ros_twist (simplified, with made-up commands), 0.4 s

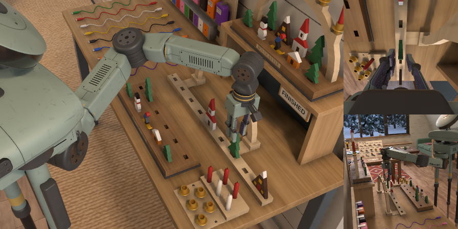R 672 -265 130, 0 0 -100, 93 -37 0, 28. Base. Camera -88 -684 1004, 53 49 -69, 68 -73 1

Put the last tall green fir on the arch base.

twist: {linear: {x: 0.000, y: 0.000, z: -0.147}, angular: {x: 0.00, y: 0.00, z: 0.00}}
gripper: {position: 0.019}
cmd_vel: {linear: {x: 0.000, y: 0.000}, angular: {z: 0.000}}
